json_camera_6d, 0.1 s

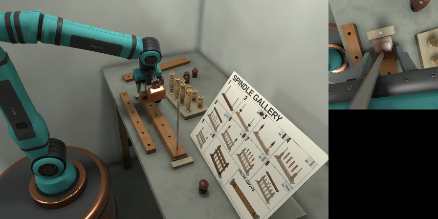R -81 -92 1163, -12 56 82, 93 -23 29, 57. Camera 718, 0 -79 -61
{"arm": {"position": [-0.081, -0.092, 1.163], "rotation": [-0.349, -0.796, 0.494, 0.930, -0.228, 0.289], "gripper": 0.057}}

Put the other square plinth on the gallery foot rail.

{"arm": {"position": [-0.075, -0.142, 1.119], "rotation": [-0.349, -0.792, 0.501, 0.930, -0.225, 0.292], "gripper": 0.057}}
